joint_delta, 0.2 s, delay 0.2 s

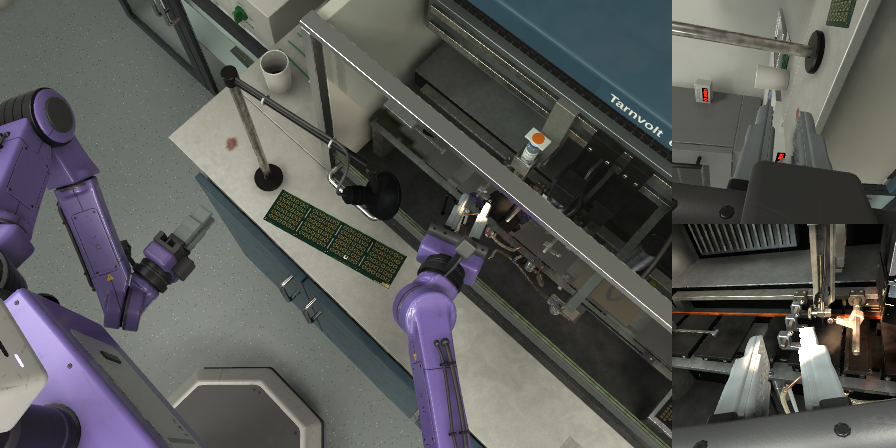R joints 52 45 114 103 -10 44 55, 672 -118 164, 92 30 -26, 31 -95 0, 27. L joints 78 46 28 136 -152 -157 110, 364 238 53, 98 16 -10, -9 -2 -100, 19. Torso joints 828. Camera 289 -267 1173, 20 27 -94, 71 -71 -6

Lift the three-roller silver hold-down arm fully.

R491449516429482461504500 L500499500499500501501500
